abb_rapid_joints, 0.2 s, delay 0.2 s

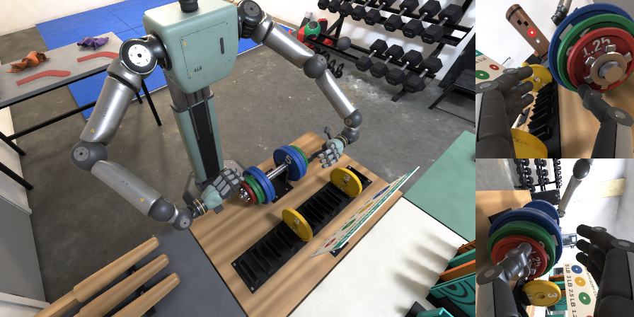R joints 35 58 -63 87 -29 61 36, 477 -154 154, 1 100 -1, 7 1 100, 65, tips 0 -44 145, 23 39 147, 0 39 147, -23 39 147. L joints 55 35 -85 40 -45 84 59, 581 179 107, 0 -100 1, -71 0 -70, 64, tips 0 43 145, 23 -39 147, 0 -39 147, -23 -39 147. Torso joints 786. Base. Camera 874 -417 866, -52 36 -77, 62 78 -5
T_ROB_R: MoveAbsJ [34.6,58.3,-63.5,86.8,-28.7,60.5,35.6], vmax, fine, tool0;
T_ROB_R: g_MoveTo 64.7;
T_ROB_R: Set_thumb [0.0,-43.6,145.3];
T_ROB_R: Set_index [23.0,38.7,146.6];
T_ROB_R: Set_middle [0.0,38.8,146.8];
T_ROB_R: Set_ring [-23.0,39.1,146.9];
T_ROB_L: MoveAbsJ [55.5,35.3,-85.0,39.7,-44.7,84.4,58.9], vmax, fine, tool0;
T_ROB_L: g_MoveTo 64.0;
T_ROB_L: Set_thumb [0.0,43.0,145.1];
T_ROB_L: Set_index [23.0,-38.7,146.6];
T_ROB_L: Set_middle [0.0,-38.7,146.8];
T_ROB_L: Set_ring [-23.0,-38.6,146.6];
Set_torso [785.5];
Set_base [0.0,0.0,0.0];

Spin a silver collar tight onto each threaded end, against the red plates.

T_ROB_R: MoveAbsJ [36.1,53.8,-70.6,78.0,-26.6,64.5,23.1], vmax, fine, tool0;
T_ROB_R: g_MoveTo 60.7;
T_ROB_R: Set_thumb [0.0,-40.1,144.7];
T_ROB_R: Set_index [23.0,39.0,146.7];
T_ROB_R: Set_middle [0.0,39.1,146.8];
T_ROB_R: Set_ring [-23.0,39.5,146.9];
T_ROB_L: MoveAbsJ [50.7,35.8,-84.1,40.7,-47.5,83.6,60.0], vmax, fine, tool0;
T_ROB_L: g_MoveTo 61.4;
T_ROB_L: Set_thumb [0.0,40.7,145.1];
T_ROB_L: Set_index [23.0,-38.4,146.7];
T_ROB_L: Set_middle [0.0,-38.2,146.8];
T_ROB_L: Set_ring [-23.0,-38.3,146.6];
Set_base [0.1,0.0,0.0];
